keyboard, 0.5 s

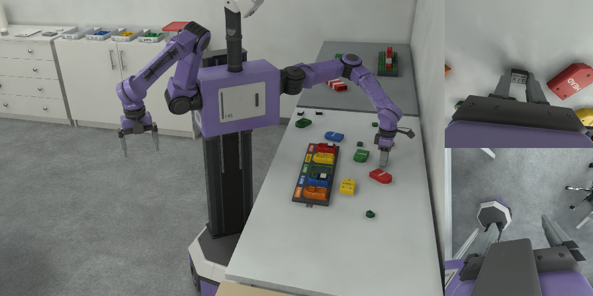R -306 709 1304, 0 100 0, -95 0 -30, 94. L 622 978 1607, 0 100 0, -43 0 -90, 33. Base. Camera 1778, -2 48 88, 100 5 0

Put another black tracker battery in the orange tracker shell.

L> a7 r39 s4 e3 x10
